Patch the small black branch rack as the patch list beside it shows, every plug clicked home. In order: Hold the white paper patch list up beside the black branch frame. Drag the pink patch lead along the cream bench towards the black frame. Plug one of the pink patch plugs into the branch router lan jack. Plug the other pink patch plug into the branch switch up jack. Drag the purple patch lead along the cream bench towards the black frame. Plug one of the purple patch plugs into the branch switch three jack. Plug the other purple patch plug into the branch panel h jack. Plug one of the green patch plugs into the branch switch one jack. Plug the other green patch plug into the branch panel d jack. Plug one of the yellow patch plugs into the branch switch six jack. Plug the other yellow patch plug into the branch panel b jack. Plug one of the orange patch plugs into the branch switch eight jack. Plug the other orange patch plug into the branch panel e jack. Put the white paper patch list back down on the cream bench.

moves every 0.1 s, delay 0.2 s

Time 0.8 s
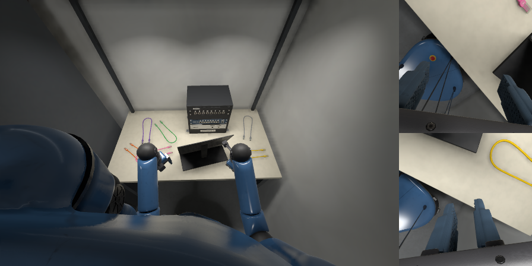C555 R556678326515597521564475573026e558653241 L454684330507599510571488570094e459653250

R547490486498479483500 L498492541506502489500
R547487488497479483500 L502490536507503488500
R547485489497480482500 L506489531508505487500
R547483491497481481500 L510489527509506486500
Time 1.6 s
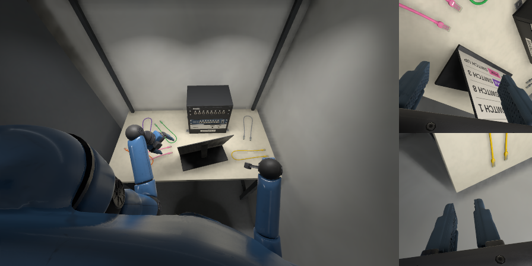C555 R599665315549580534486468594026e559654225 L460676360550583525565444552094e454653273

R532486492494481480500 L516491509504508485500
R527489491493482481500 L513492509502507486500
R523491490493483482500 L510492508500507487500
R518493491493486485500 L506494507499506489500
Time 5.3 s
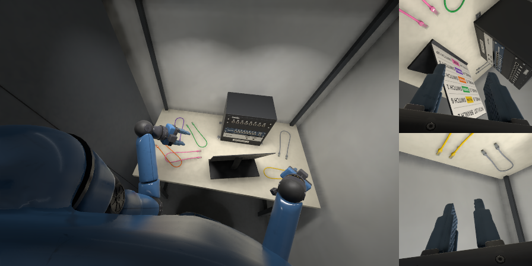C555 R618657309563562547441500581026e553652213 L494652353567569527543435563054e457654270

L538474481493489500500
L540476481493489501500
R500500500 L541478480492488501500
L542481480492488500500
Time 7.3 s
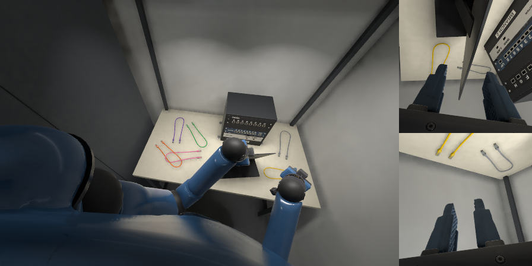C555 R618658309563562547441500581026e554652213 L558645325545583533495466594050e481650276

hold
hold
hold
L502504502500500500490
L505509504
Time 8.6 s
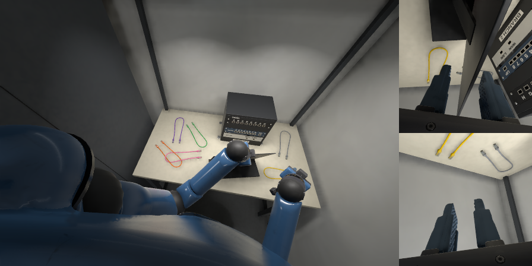C555 R617658309563562547441500581026e554652213 L566661331545583532495466594040e480650276

L502504501
hold
hold
L500499500500500500460
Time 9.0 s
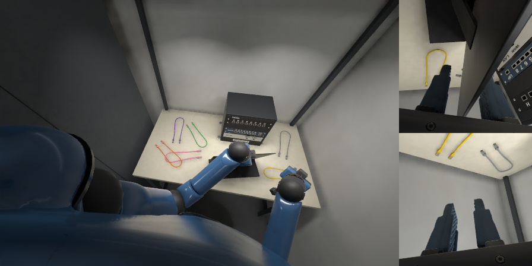C555 R617658309563562547441500581026e554652213 L567663332545583533495466594040e480650276

hold
hold
hold
hold
hold
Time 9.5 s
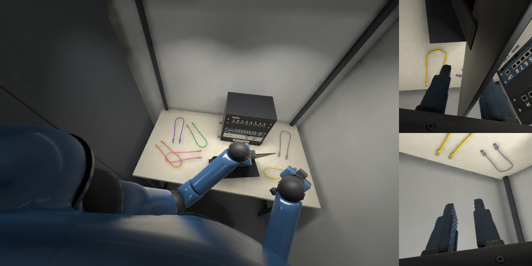C555 R617658309563562547441500581026e554652213 L567663332545583533495466594031e480650276

hold
hold
hold
hold
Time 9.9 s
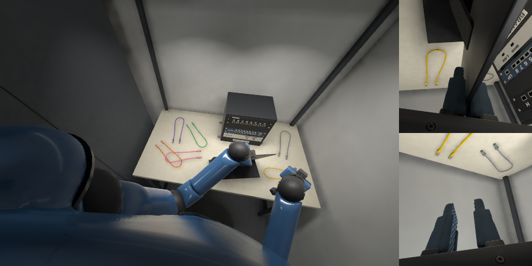C555 R617658309563562547441500581026e554652213 L567663332545583533495466594008e480650276

L500497499
L500493499
L502485500
L504477502
R500499500500501500500 L507470503
L511463504
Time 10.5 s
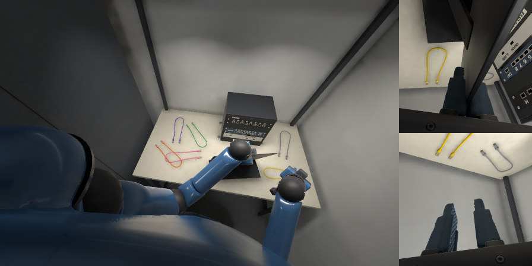C555 R617658309563562547441500581026e554652213 L568656333544584532495467594008e483649278

R501500500500501500500 L516458505
R501500500500502500500 L520458505501499500500
L523458505
R501499499500501501500 L525457504501501499500
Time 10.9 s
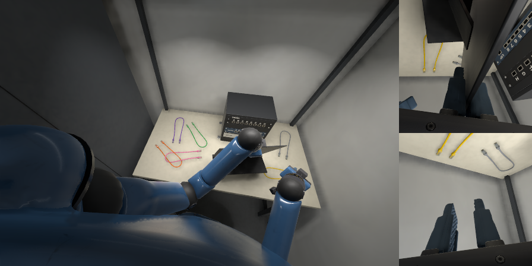C555 R618658309564562545443500582026e554653213 L574641335543584532495467594008e496642284

L525457504
R500499499 L524457503501501499500
L523456503501502499500
R500500498499500501500 L523456505501503498500
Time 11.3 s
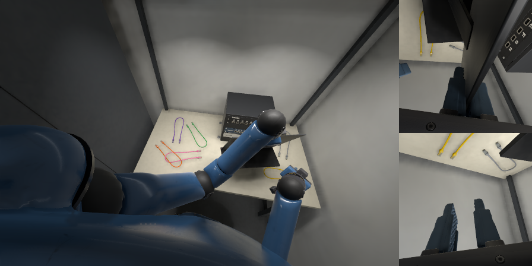C555 R618658309564562544443500582026e554653214 L586623337544584531495467594008e511631291

R500501498 L522457508501503498500
R499501498 L520458511501504499500
R499501498500499500500 L516459517501505499500
R499500498500498500500 L512461522501506499500
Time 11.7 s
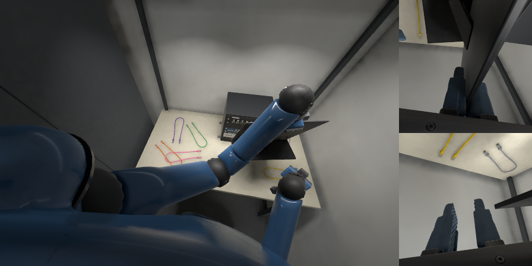C555 R618658308564563544443500582026e554653214 L596604340547583529500467595008e522616298

R498500498 L507466529502507499500
R498500499500499500500 L502471534502507499500
R498500500 L496476539501507500500
R498500500500499500500 L492481541501507500500
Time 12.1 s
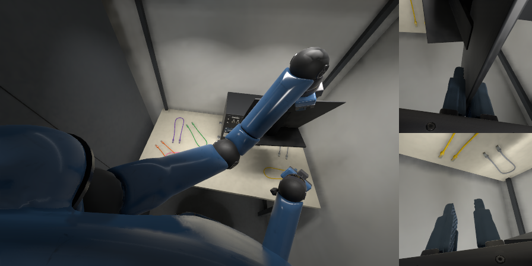C555 R618658308563563545441500581026e554652213 L600589355552582523511467594008e526601309

R498499500 L488486543501507500500
R498499500 L486490543501506501500
R498499500501500499500 L484492544501506501500
R499499500 L483495543502506501500
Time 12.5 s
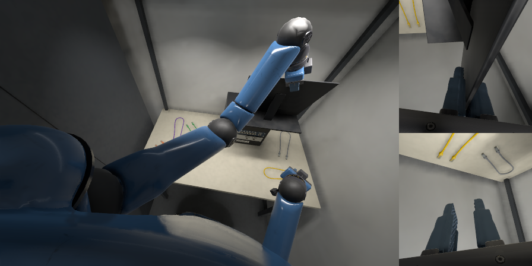C555 R617658308562563546441500581026e554652213 L595584374553583517522467592008e521589321

R498499501 L483497542502505501500
R498498501500500499500 L483499540501504501500
L485504534501504501500
R499499500 L488508526501503501500
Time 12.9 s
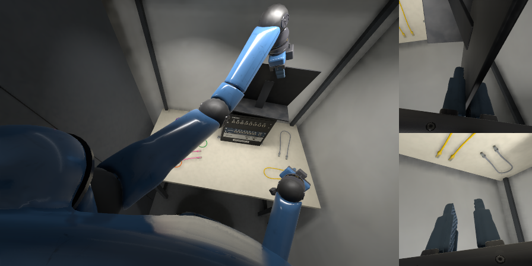C555 R617658309563562546441500581026e554652212 L588584393554583513530467590008e514578331

R499499500501500500500 L492511516501502501500
L495512508
L498511502
L500508500
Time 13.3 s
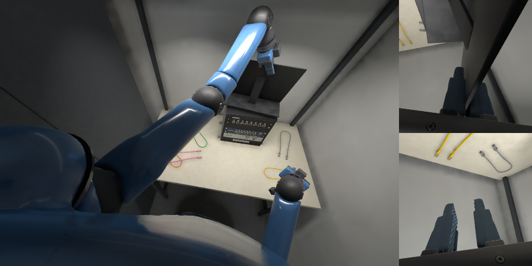C555 R617658309563562547441500581026e554652212 L585590400554583512533467589008e511575335

L500504499
L499501498
hold
L499500499
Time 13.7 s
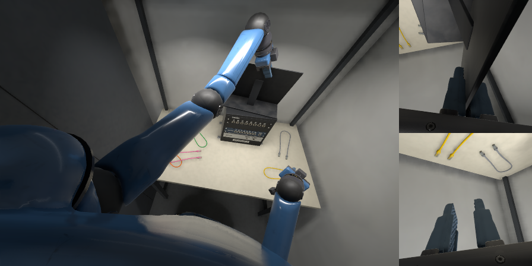C555 R617658309563562547441500581026e554652212 L585592400554583512532466588008e511577335

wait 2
L500501500500500500522
L499499500500500500532
L495493499
L490484498
L483470496
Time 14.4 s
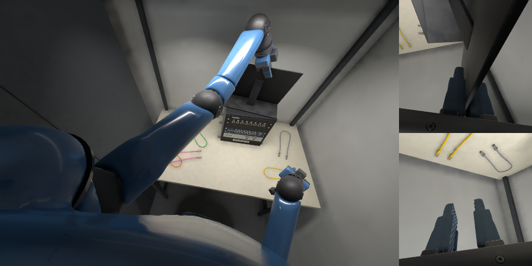C555 R617658309563562547441500581026e554652212 L585592400554583512532466588008e510577335

R499499499500499500504 L476466493500500500508
R496500501500498500500 L475474490499499500500
R493501505500495500500 L476490487498497499500
R488504509499491500500 L479514483498495498500
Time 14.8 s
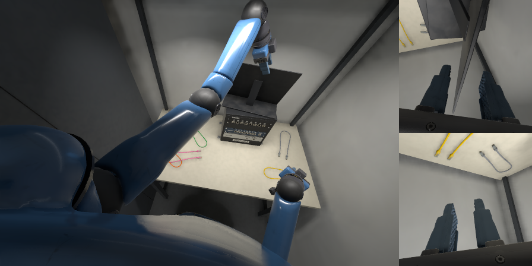C555 R616658310562562548440500580026e554652212 L576579398554583513532466589032e508577337

R484506512499487501500 L480533480497494498500
R481506514499485501500 L480543479496493497500
R478506514499485501500 L479544479497492497500
R475507514499484501500 L477544478497492497500
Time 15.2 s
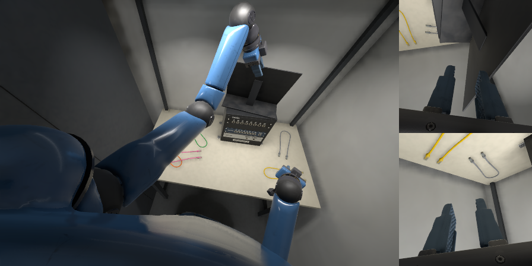C555 R609660315552563557426500568030e554652211 L566590389556581515522468592030e502599333

R474508514499483501500 L476544479497492497500
R473509514499482501500 L474544481496491497500
R471509514499481501500 L473543482496491497500
R468509515499480501500 L472542483497491497500
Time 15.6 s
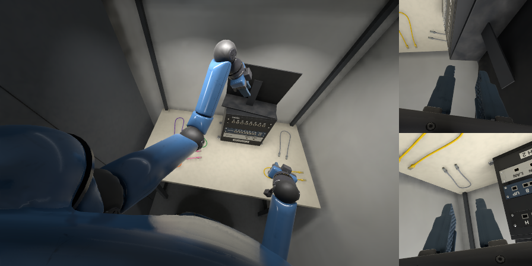C555 R598664321535565567411500546030e554652210 L555609381558579519507471596030e493621322

R466510515498480501500 L470541485497491497500
R464511514499479500500 L467540487497491497500
R462511514499478500500 L466539488497491497500
R459512513499478500500 L464537489497491497500
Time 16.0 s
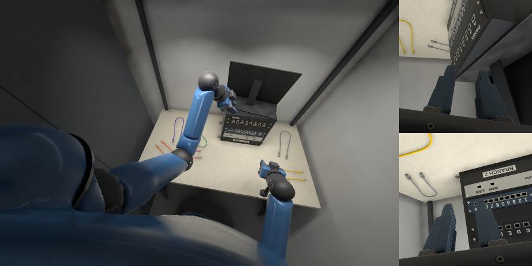C555 R585668327516567573402500521030e555652211 L544626374559577523494475597030e481638308

R456513513499477501500 L462536491497491497500
R454513512498476501500 L460534493497490497500
R453513511498476500500 L459533494497490498500
R452514510499476500500 L458532495498491498500
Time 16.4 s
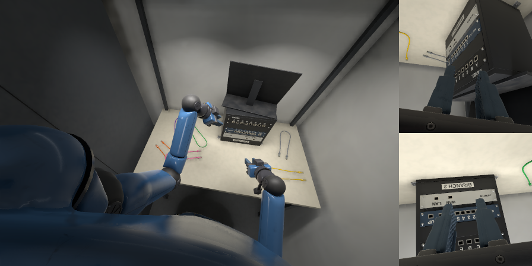C555 R566674333490568573401500486030e557653215 L527642370559576529479480596030e469648293

R450514509499476500500 L456530497498491498500
R449514508499476499500 L455529497497490498500
R449514506499476499500 L455528497497490498500
R448514505499476500500 L455528497497491498500
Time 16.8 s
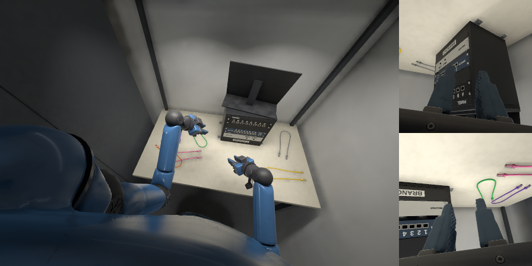C555 R541681338462570561415500447030e560654224 L505658368557575535462486592030e460652278

R448514505499476500500 L454527497498491498500
R449514503499476499500 L454528497498490498500
R450514502499477499500 L455528495497490498500
R451513501499478499500 L455528493498491498500
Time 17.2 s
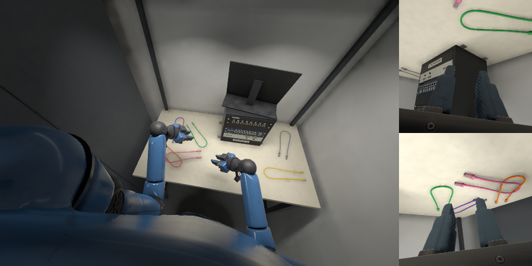C555 R518687340443571543440500420030e559654236 L485670366554574540449491586030e457654268

R452512500499478499500 L455529492498491498500
R453511499499479499500 L457529491498491498500
R456511499500480499500 L458530489498492498500
R458510498500482499500 L460531487499492498500
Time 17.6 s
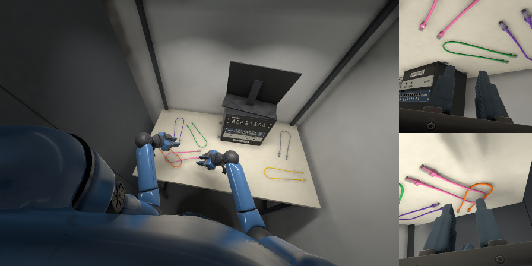C555 R496693340434572521470500405030e554651251 L465683363551573545437496578030e458654261

R462509497500483499500 L464530486499492498500
R471506498500487499500 L472524489499494498500
R482504498500492500500 L482515493500496499500
R492502499500496500500 L491507496500498500500
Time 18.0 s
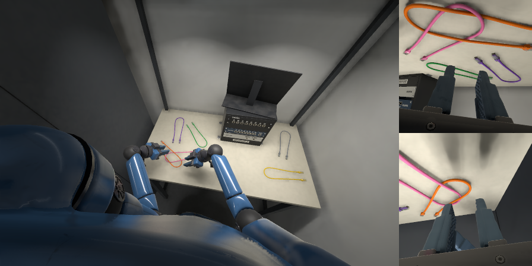C555 R481697340432573505494500400030e547646263 L450695358549572549430499571030e460654259

L498502498
hold
hold
R496504500500500501490 L502503502501500499490
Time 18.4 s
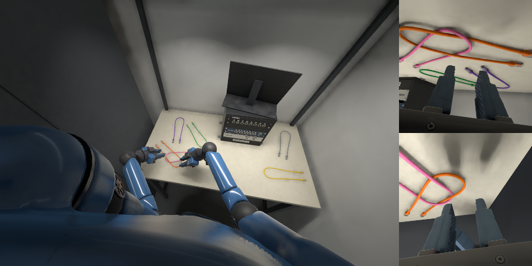C555 R477698339432573501499500400030e546645265 L447698357548572550428500569030e460654259

R491509500500500503500 L504508506502500498500
R485514500500501504500 L507514510503500497500
R481519500500501505500 L509519512505500496500
R481520501500501506500 L510520512505500495500
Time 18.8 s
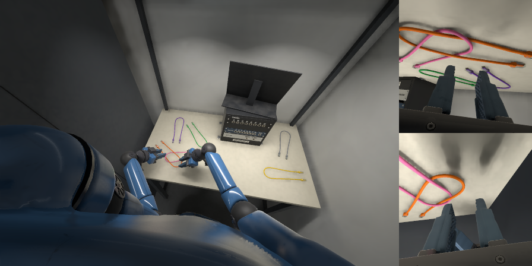C555 R475701339429571501499500400025e544644266 L448701358550570552428500569022e459654260

R483520500500501506500 L509519511504500495500
R488517500 L506516508503499497500
R494513500 L504513505
R498509500 L503509502501500500500
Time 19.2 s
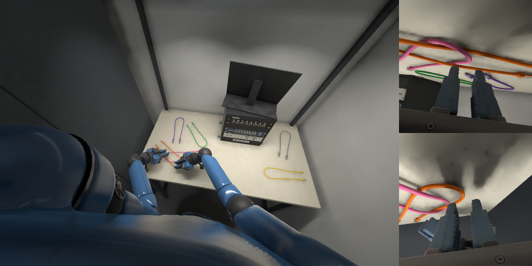C555 R466711339424565502498500400020e541641271 L452710364555562556428500569020e457654262

R499506500 L501506500
hold
R500503499500500500500
L500503500
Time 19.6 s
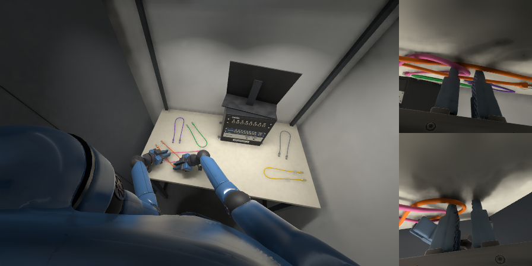C554 R465713340423564502497500400019e539639274 L453713365555561558428499569020e456654264

R500503499500500500481 L500503500499500500480
hold
hold
hold
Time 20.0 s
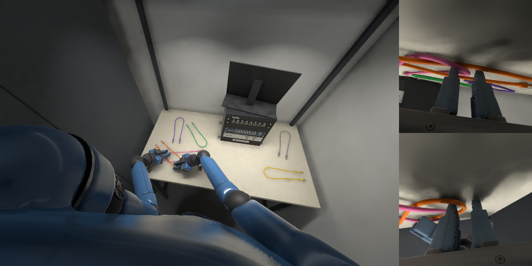C555 R465713340423564502497501400020e539639274 L453713365555561557428500569020e457654264

R499503502500501499500
hold
hold
hold
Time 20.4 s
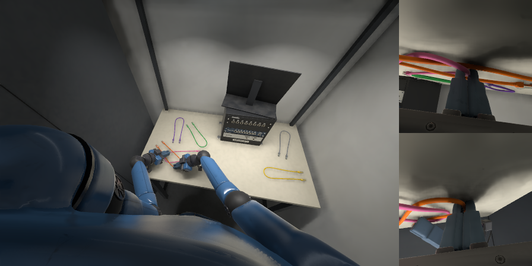C554 R465713340423564502497500400004e539639274 L453713365555561557428500569005e456654265

L500501501
L500498503
L499494505
L498490507
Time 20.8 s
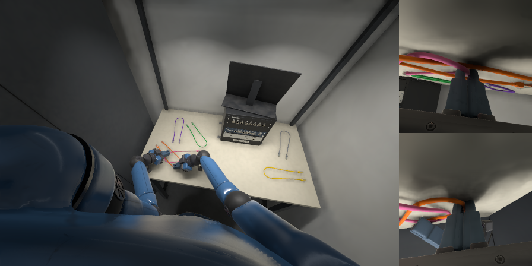C555 R465713340423564502497500400004e539639274 L453712365555561557428500569005e457654264

L498485509
L497481511
L497477514
L497474516
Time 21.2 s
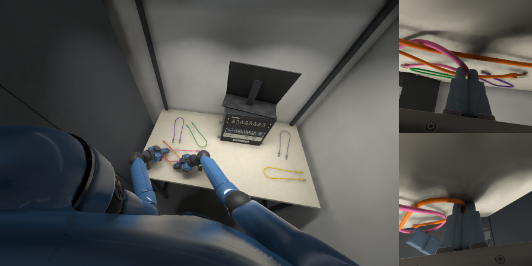C555 R465713340423564502497500400004e539639274 L452706369555561557428500569005e456654266

L497472517
L497469519
L497468519
L497467519
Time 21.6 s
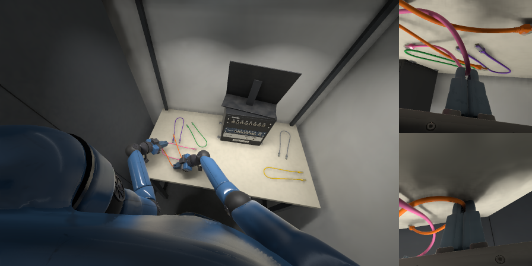C555 R465713340423564502497500400004e539639274 L451691377554561557428500569005e453653271

L498465518
L498465518
L497464517
L497463515
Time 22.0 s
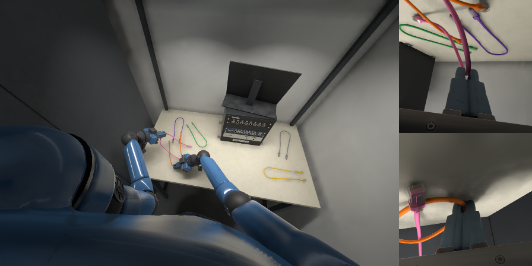C555 R465713340423564502497500400004e539639274 L450677384554562557428500569005e450652278

L498463514
L499463513
L499463511
L498465510
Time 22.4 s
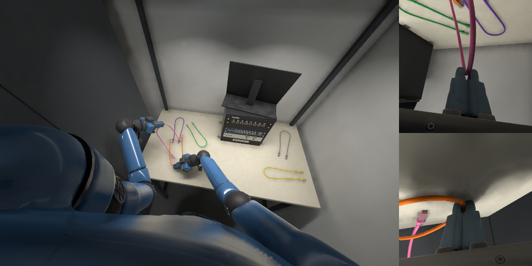C555 R465713340423564502497500400004e539639274 L449660389554561557428500569005e447650287

L498469509
L499473507
L499478506
L499483505
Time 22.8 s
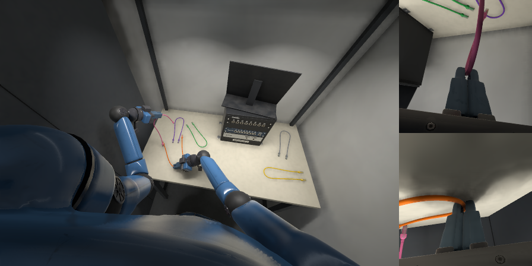C555 R465713340423564502497500400004e539639274 L449645393554561557428500569005e444647294

L499488503
L499493502
L499497502
hold
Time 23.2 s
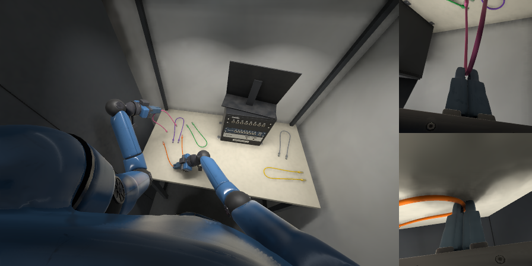C555 R465713340423564502497500400004e539639274 L449639394555561557428500569005e443646298

hold
hold
hold
L499502502
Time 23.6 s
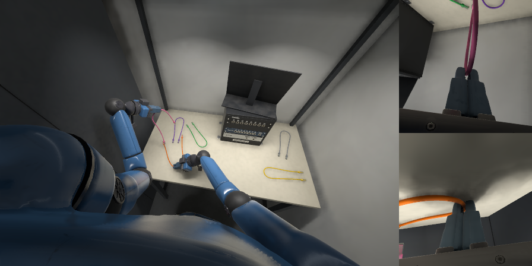C555 R465713340423564502497500400004e539639274 L449639394555561557428500569005e443645298

hold
L499501502
hold
hold
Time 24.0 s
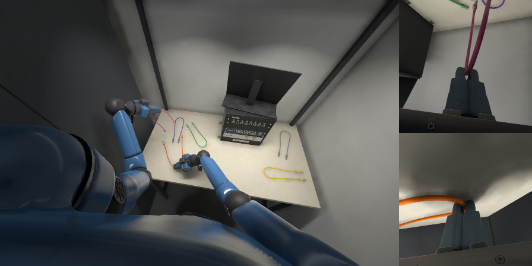C555 R465713340423564502497500400004e539639274 L449639394555561557428500569005e443645298

hold
hold
hold
hold
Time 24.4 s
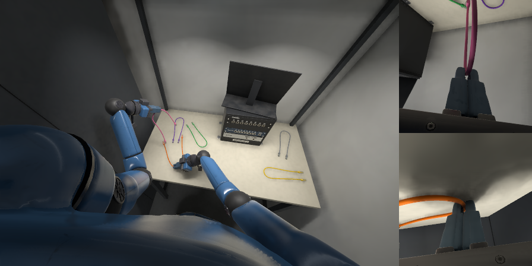C555 R465713340423564502497500400004e539639274 L449639394555561557428500569005e443645298

hold
hold
hold
hold
